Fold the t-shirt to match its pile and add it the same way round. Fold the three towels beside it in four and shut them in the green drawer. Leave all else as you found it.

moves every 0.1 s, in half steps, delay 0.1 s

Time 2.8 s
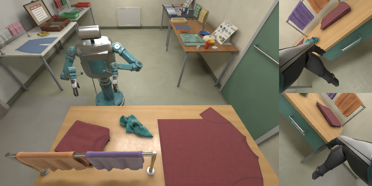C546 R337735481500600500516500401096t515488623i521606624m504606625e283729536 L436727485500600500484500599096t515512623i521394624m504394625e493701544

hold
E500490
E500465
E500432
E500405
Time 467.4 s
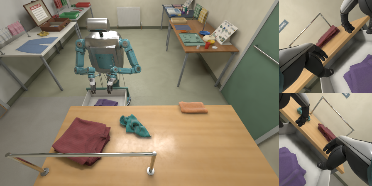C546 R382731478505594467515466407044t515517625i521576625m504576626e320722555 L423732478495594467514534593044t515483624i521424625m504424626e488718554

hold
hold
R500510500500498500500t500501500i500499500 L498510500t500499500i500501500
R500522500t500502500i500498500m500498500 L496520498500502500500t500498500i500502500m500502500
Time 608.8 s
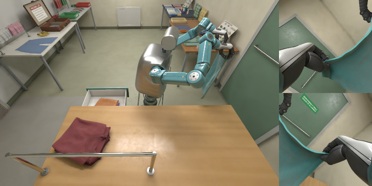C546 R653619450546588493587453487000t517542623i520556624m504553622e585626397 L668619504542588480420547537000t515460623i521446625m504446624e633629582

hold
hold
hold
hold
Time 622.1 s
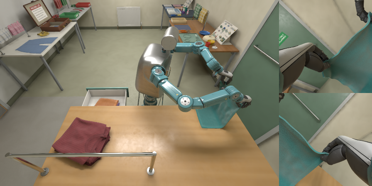C546 R678680388528596501596472504000t517542623i520556624m504552622e573662379 L677678446527596494406528518000t515460623i521446625m504446624e634640527

R508510500 L508510500
L506504498
R502500499 L502500499
hold
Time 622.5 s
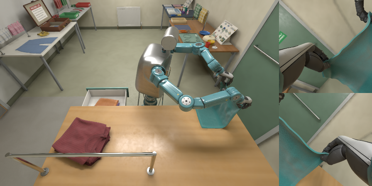C546 R680682388528596502596472504000t517542623i520556624m504552622e575663381 L679680446527596495405527518000t515460623i521446625m504446624e634642527

hold
R500500500
hold
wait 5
R504504501 L504504501
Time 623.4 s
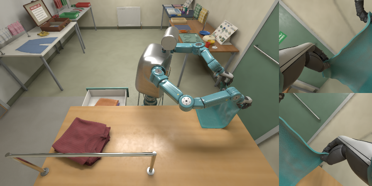C546 R681682388528596502596472504000t517542623i520556624m504552622e575663381 L679680446527596495405527518000t515460623i521446625m504446624e634642527

R511506501 L511506501
R515510502 L517510501
R519512501 L519512501
R521516500 L521516500
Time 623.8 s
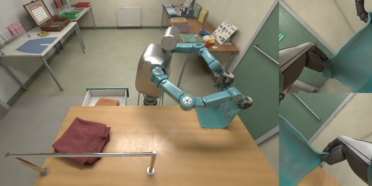C546 R683684389528596502596472504000t517542623i520556624m504552622e578663383 L682682446526596495405527518000t515460623i521446625m504446624e634643526

R521518502498498501500 L523518501
R521520502 L521518500e501522498
R519520501 L519518501499500498500e502526499
R517522501 L519520501
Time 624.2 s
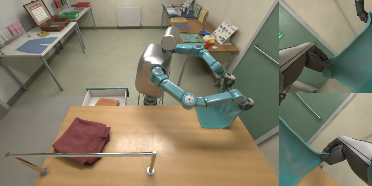C546 R688688389527596501596473505000t517542623i520556624m504552622e581664385 L686686446526596495405527518000t515460623i521446625m504446624e634646526

R517522501 L519522501
R517524501501500498500 L517522501501500498500
R517524501501500496500 L515524500500500494500
R515524500500500494500 L513524500498500492500
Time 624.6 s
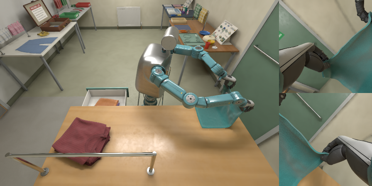C546 R692694389529596502596471505000t517542623i520556624m504552622e584666389 L691691447529596495406529518000t515460623i521446625m504446624e634651525

R510522499500500492500 L511524501498500492500
R500522500501500489500 L500522500499500490500e502526508
R489516499500500487500 L487516500498500488500e505528509
R476512497500500487500 L477512501497500489500
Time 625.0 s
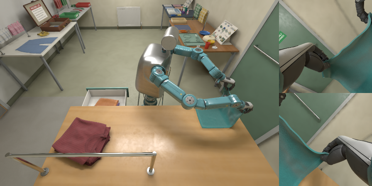C546 R693698389535594502594465505000t517542623i520556624m504552622e583669389 L692695447535594494408535518000t515460623i521446625m504446624e635654526

R468508499500500487500 L471510500496500487500
R466508500500500487500 L466512500498500488500
R466510500500500487500 L466512500498500488500
R470512498501500489500 L471512500497500490500
